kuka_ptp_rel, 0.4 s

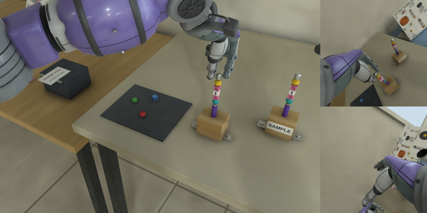R joints 51 40 33 137 47 -73 109, 488 -339 334, 78 61 12, 62 -78 -10, 96, tips 15 -12 123, 21 106 124, 4 106 125, -13 107 122. L joints 132 -8 -84 50 73 -70 39, 640 -162 168, 2 -1 -100, -93 38 -3, 0, tips 3 -35 125, 27 -55 126, 6 -44 74, -10 -41 66. Torso joints 379. Camera 130 -214 500, 72 26 -64, 32 -95 -3

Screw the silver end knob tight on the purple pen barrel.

L: GRIP(7.1)
L: SET_thumb({thumb_x 12.0, thumb_y 1.3, thumb_z -0.9})
L: SET_index({index_x -10.5, index_y -1.7, index_z -1.1})
